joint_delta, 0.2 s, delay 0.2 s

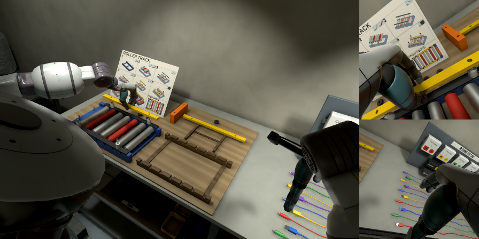R joints 105 59 -45 126 -111 102 -126, 635 -256 320, 0 0 -100, 100 0 0, 119, tips 21 -14 152, 30 130 154, 6 130 155. L joints 84 90 -56 107 65 -55 40, 681 600 129, 7 1 -100, -97 -25 -7, 17, tips 21 -39 152, 29 -76 154, 6 -77 154. Torso joints 412. Base. Camera 128 -288 795, 59 55 -59, 72 -70 6

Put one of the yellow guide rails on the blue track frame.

R500499499499499501500500t500500500 L483500490496490527511499t500501500i500499500m500499500 B500500500
